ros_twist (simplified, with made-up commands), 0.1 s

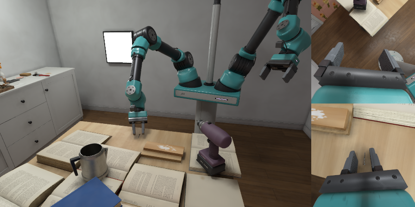R 768 -201 65, 62 35 -70, 49 -87 0, 34. L 522 355 343, 57 -36 -74, -66 -74 -15, 94. Camera 1442 226 572, -82 -40 -40, -43 90 -2

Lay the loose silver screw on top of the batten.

right_twist: {linear: {x: 0.004, y: 0.004, z: -0.020}, angular: {x: 0.00, y: 0.00, z: 0.00}}
right_gripper: {position: 0.034}
left_twist: {linear: {x: 0.000, y: 0.000, z: 0.000}, angular: {x: 0.00, y: 0.00, z: 0.00}}
left_gripper: {position: 0.094}
